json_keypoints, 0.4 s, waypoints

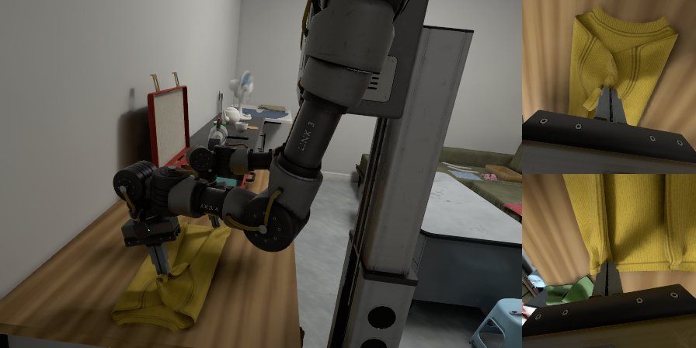R 324 -185 31, -30 0 -95, 95 3 -30, 2. L 385 115 54, -27 1 -96, 96 2 -27, 2. Base. Camera 154 781 520, 5 -95 -31, -99 -8 10
{"right": {"points": [359.3, -185.1, 145.8, 313.3, -185.3, 34.5, 333.9, -184.7, 28.1]}, "left": {"points": [417.4, 114.2, 169.0, 395.2, 115.2, 50.6, 374.1, 114.7, 56.6]}, "base": [0.0, 0.0, 0.000]}

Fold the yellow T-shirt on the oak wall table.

{"right": {"points": [368.0, -184.6, 136.9, 318.5, -184.6, 27.1, 337.6, -184.1, 20.4]}, "left": {"points": [435.9, 114.5, 143.9, 406.0, 115.6, 27.2, 386.6, 115.1, 34.0]}}
